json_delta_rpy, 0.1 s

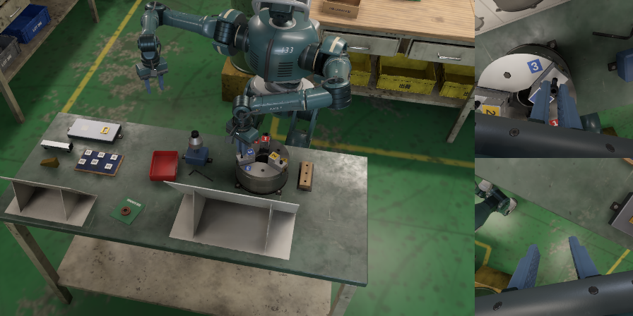R 350 -391 208, 1 0 -100, 81 -59 1, 42. L 463 46 170, -1 1 -100, -28 -96 -1, 11. Base. Camera 1416 486 1326, -59 -29 -75, -44 90 1

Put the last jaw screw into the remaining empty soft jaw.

{"left": {"position": {"x": 0.0, "y": 0.0, "z": -2.0}, "grip": 0.00}}
